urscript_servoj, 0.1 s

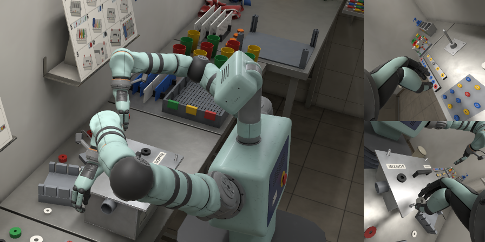R joints 87 57 -58 90 -87 102 86, 475 -118 205, 0 0 -100, -43 90 -1, 16, tips 13 24 104, 21 52 105, 5 54 105. L joints 144 85 -120 129 -132 138 -83, 370 331 251, 0 1 -100, 3 -100 -1, 15, tips 12 -26 104, 20 -53 105, 5 -53 105. Torso joints 229. Base. Camera -190 1382 1256, 25 -81 -53, -93 -36 11
servoj([1.5174, 0.9986, -1.0140, 1.5681, -1.5115, 1.7739, 1.5007]) # right
rq_move(205) # right
set_thumb([0.013, 0.024, 0.104]) # right
set_index([0.021, 0.052, 0.105]) # right
set_middle([0.005, 0.054, 0.105]) # right
servoj([2.5052, 1.4755, -2.1003, 2.2485, -2.2974, 2.4051, -1.4444]) # left
rq_move(209) # left
set_thumb([0.012, -0.026, 0.104]) # left
set_index([0.020, -0.053, 0.105]) # left
set_middle([0.005, -0.053, 0.105]) # left
set_torso([0.229])
set_base([0.000, 0.000, 0.0000])

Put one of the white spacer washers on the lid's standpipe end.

servoj([1.5067, 0.9845, -1.0144, 1.5662, -1.5165, 1.7501, 1.5149]) # right
rq_move(251) # right
set_thumb([0.014, 0.033, 0.102]) # right
set_index([0.020, 0.047, 0.104]) # right
set_middle([0.005, 0.049, 0.103]) # right
servoj([2.5068, 1.4770, -2.1004, 2.2499, -2.2975, 2.4060, -1.4447]) # left
rq_move(208) # left
set_base([0.000, 0.000, 0.0004])
